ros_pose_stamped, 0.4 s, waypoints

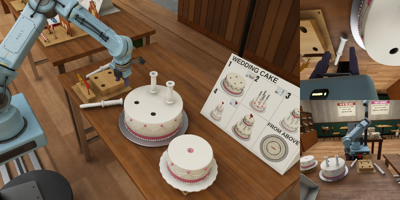R 571 -117 133, 7 1 -100, 16 -99 0, 50. Camera 114 -970 854, 43 63 -65, 82 -57 -1
pose: {position: {x: 0.5712, y: -0.1174, z: 0.1334}, orientation: {x: -0.996, y: -0.079, z: -0.036, w: 0.002}}
gripper: {position: 0.0503}

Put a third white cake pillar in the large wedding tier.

pose: {position: {x: 0.5682, y: -0.1121, z: 0.1011}, orientation: {x: -0.998, y: -0.069, z: -0.005, w: 0.002}}
